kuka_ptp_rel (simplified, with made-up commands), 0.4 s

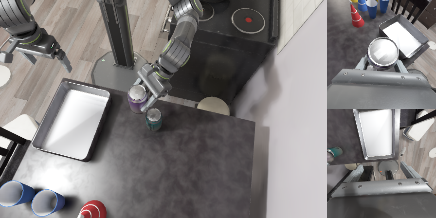R joints 77 -20 45 5 -117 36, 607 111 315, 0 0 -100, 0 -100 0, 110. L joints 25 48 85 74 -76 -37, 617 396 224, 51 -46 -73, -67 -75 1, 65. Torso joints 931. Camera 916 527 891, -39 -6 -92, -23 97 4

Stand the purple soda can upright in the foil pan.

L: PTP_REL {A1 8.36, A2 -13.13, A3 -2.50, A4 -11.84, A5 -6.14, A6 -0.29}
L: GRIP(58.2)
